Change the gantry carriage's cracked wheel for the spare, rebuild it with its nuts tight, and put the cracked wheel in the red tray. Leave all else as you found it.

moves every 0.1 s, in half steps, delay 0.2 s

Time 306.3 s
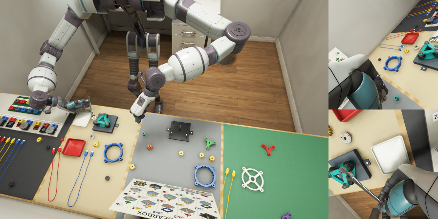C558 R368718405591510541490599499000t521547653i529568654m505565653e295690495 L462698366500600499561500579000t530446600i526440654m508446593e582634437

R502500496
R505498493499502498500
R505498491499504498500
R505500491
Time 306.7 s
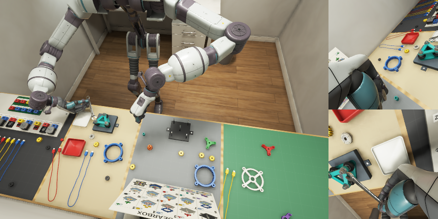C558 R368718404591510541490599499000t521547653i529568654m505565653e295690495 L462698366500600499561500579000t530446600i526440654m508446593e582634437

R507500489500502500500
R508500491
R508502491
R508502491
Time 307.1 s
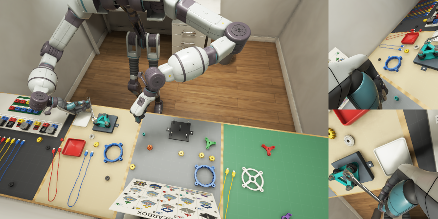C558 R370718402591509540490600499000t521547653i529568654m505565653e296691494 L462698366501600499561500579000t530446600i526440654m508446593e582634437

R508502491
R508500491
hold
hold
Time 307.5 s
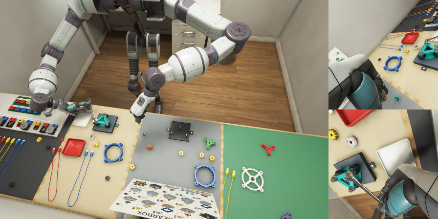C558 R371718400591509540490600499000t521547653i529568654m505565653e297691492 L462698366501600499561500579000t530446600i526440654m508446593e582634437

R500500500
hold
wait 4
R507500505500508500500t503518494i500487495
R513500510500516500500t503522491i500484493m501494497
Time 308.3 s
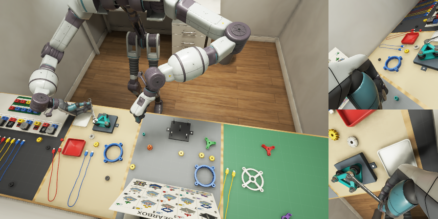C558 R371718400591509540490600499000t520547653i529568654m505565653e298692491 L462698366500600499561500579000t530446600i526440654m508446593e582634437

R521500514500524500500t503523491
R525498515500528500500i500483493m501493497
R528500516500530500500
R529500513500530500500
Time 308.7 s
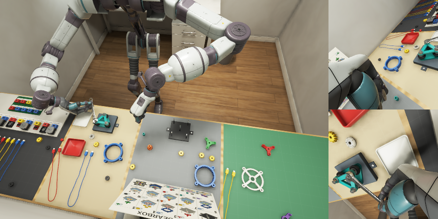C558 R374718401595509531490600500000t521548653i530568654m506565653e296692497 L462698366500600499561500579000t530446600i526440654m508446593e582634437

R532500510500530500500
R532500510499530498500
R533500509499532498500
R533500506500530500500
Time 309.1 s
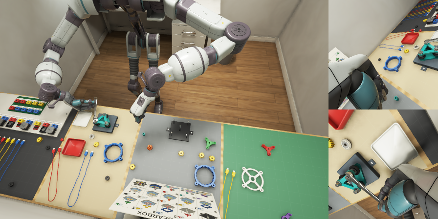C558 R379718403599510510490599502000t521548653i531568654m506565653e294694507 L462698366500600499561500579000t530446600i526440654m508446593e582634437

R529498504500524500500
R524500501500518500500
R516502500
hold
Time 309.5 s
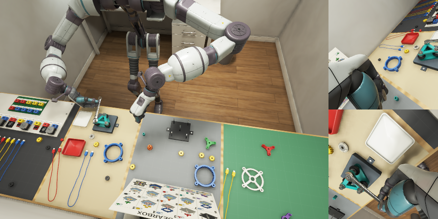C558 R384718404599510492491599504000t521548653i531568654m506565653e293695516 L462698366500600499561500579000t530446600i526440654m508446593e582634437

hold
R509500498499504498500
R510500500
R510500500498504501500
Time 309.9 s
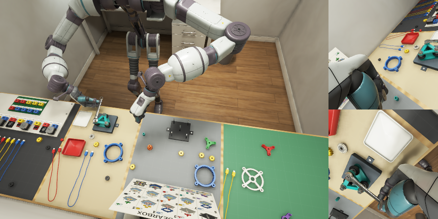C558 R386718404599509486491600505000t521548653i531568654m506565653e293695517 L462698366501600499561500579000t530446600i526440654m508446593e582634437

hold
R509500498500500500500
hold
hold
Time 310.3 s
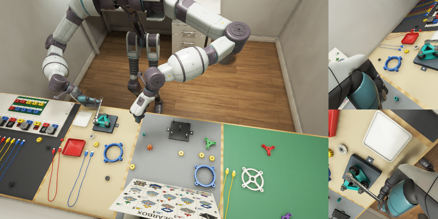C558 R386718404598509483491600505000t522548653i531568654m506565653e292695518 L462698366501600499561500579000t530446600i526440654m508446593e581634437

R500500497498492501500t503522492i498485493
R493500495498484501500t503520493i498486494m500494498
R491500495500484500500t502518494m500495498
R489502496500486500500
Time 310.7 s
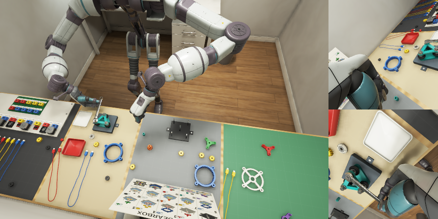C558 R386718404599509487491600504000t522548653i530568654m506565654e293695518 L462698366501600499561500579000t530446600i526440654m508446593e581634437

R490500498t503517494
R493500501500496500500i500487495
R494498512500498500500t503516495
R493494523
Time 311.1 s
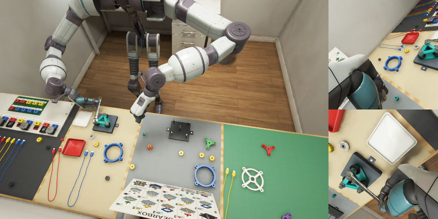C558 R384718403599509495491600504000t521548653i530568654m506565654e293695514 L462698366500600499561500579000t530446600i526440654m508446593e582634437

R493482529t502516495i499488495
R495474525500498500500
R502476512500492500500
R509486498500486500500
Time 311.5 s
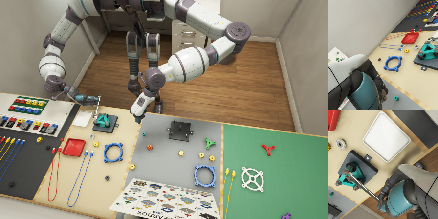C558 R383716408599509496491600504000t522548653i530568654m506565654e291693517 L462698366500600499561500579000t530446600i526440654m508446593e582634437

R519494485500478497500
R524498478500472497500
R525500477502470499500
R522502480500474500500
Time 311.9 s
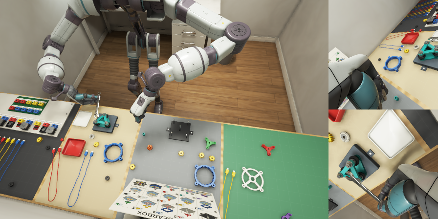C558 R385713408599508507491600503000t522548653i530568654m506565654e291692513 L462698366501600499561500579000t530446600i526440654m508446593e581634437

R517516483500482500500
R514526486
R508520491498498501500
R503508497
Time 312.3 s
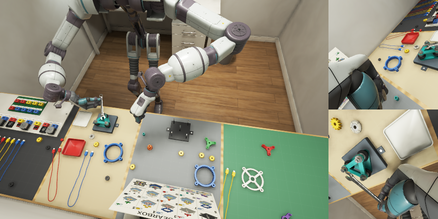C558 R389714405597508522491600502000t522548653i530568654m506565654e297695500 L462698365501600499561500579000t530446600i526440654m508446593e581634437

R500500500500500500500
R498500501t501510497i500491497m500497499
hold
R500500500t501512496i500490496m500496498
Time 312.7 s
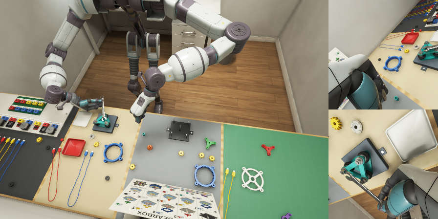C558 R390717404597508524491600502000t522547653i530568654m506565654e299696498 L462698366500600499561500579000t530446600i526440654m508446593e581634437

R502502496t501511497i499491497m500497498
R505504493500498500500
R508504491
R507502489t501512496i500490496m501496498
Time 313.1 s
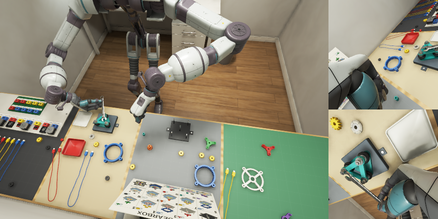C558 R390717403597508524491600502000t522547654i530568655m505566654e299697498 L462698366500600499561500579000t530446600i526440654m508446593e582634437

R506500488t502514495i500489495
R506500488t502516495i499488495m500495498
R507502489t501514495i499490496m500496498
R505502491t502515495i499489496m500495498
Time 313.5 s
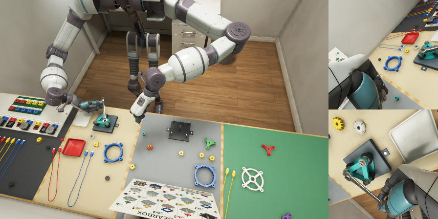C558 R392718401597508524491600502000t522548653i530568654m506566654e301697496 L462698366501600499561500579000t530446600i526440654m508446593e582634437

R505502491i500488496
Ri500488495
R502500496
hold
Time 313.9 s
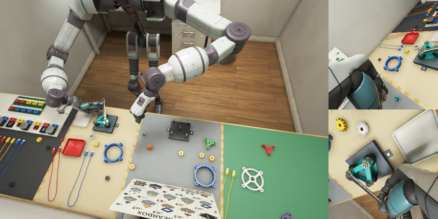C558 R393718399597508524491600502000t522548653i530568655m506565654e302698494 L462698366501600499561500579000t530446600i526440654m508446593e581634437

hold
R508500504500508500500
R516500507500516500500t502521492i499484494m501493497
R523500510498524501500t503523491i499484493m501493496
R526500510498530501500
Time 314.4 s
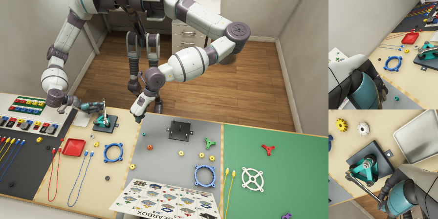C558 R393718399597508523491600502000t522548653i530568654m505565654e302698494 L462698366500600499561500579000t530446600i526440654m508446593e582634437

R529500510500532500500i498484493
R533500509499532498500
R536500507499532498500
R535500505500532500500
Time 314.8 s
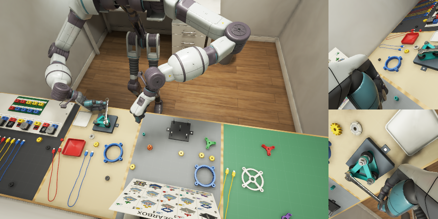C558 R398718400600509504491600504000t522548653i530568654m506565654e301700503 L462698366500600499561500579000t530446600i526440654m508446593e582634437

R535500505500532500500
R535500502500530500500
R531500500502524499500
R524500498502518499500
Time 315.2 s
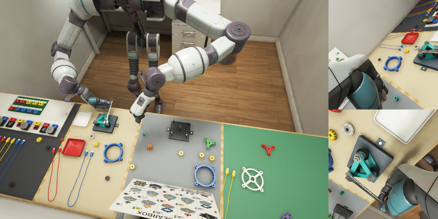C558 R405718400598509482492600505000t521548653i529568654m506565654e301703510 L462698366500600499561500579000t530446600i526440654m508446593e582634437

R516500500500510500500
R510500500
hold
hold
